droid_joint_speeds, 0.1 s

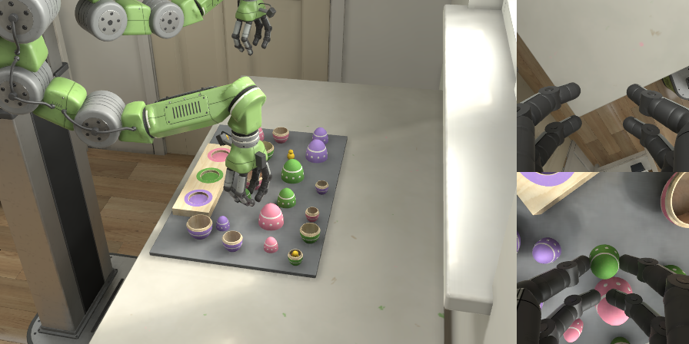R joints -12 -15 62 57 48 -131 0, 482 -112 68, 0 1 -100, 50 86 1, 25, tips 18 -18 147, 18 22 147, -18 10 144, -18 -10 144. L joints 51 -19 82 49 59 -147 69, 341 513 156, 1 0 -100, -49 -87 0, 43, tips 18 30 147, 18 -29 146, -18 -29 146, -18 29 146. Torso joints 702. Base. Camera 800 -1234 946, -21 79 -57, 97 23 -3

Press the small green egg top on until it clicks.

[0.36, 0.55, -0.14, -0.32, 0.08, -0.13, -0.46, 0.92, 0.000, 0.000, 0.000, 0.000, 0.000, 0.000, 0.000, 0.000, 0.000, 0.000, 0.000, 0.000, 0.00, 0.00, 0.01, -0.01, 0.00, -0.01, 0.01, 0.65, 0.000, 0.000, 0.000, 0.000, 0.000, 0.000, 0.000, 0.000, 0.000, 0.000, 0.000, 0.000, -0.002, 0.000, 0.000, 0.00]
